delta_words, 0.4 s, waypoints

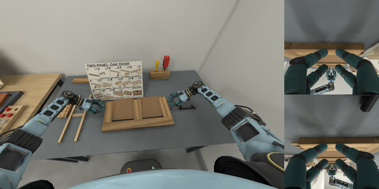R 221 616 415, -71 70 -7, 10 0 -99, 14, tips 19 -16 131, 19 15 131, -19 15 131, -19 -15 131. L -301 615 361, 71 70 8, -10 0 99, 14, tips 19 15 131, 19 -15 131, -19 -15 131, -19 15 131. Base. Camera 666, 0 78 63, 100 0 0

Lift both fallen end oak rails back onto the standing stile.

R left 5 down 23 near 1 tipaway 0t500500500i500500500m500501500r500500500 L right 9 down 23 away 2 open 1t500500499i500500500m500500500r500500500 B500500500
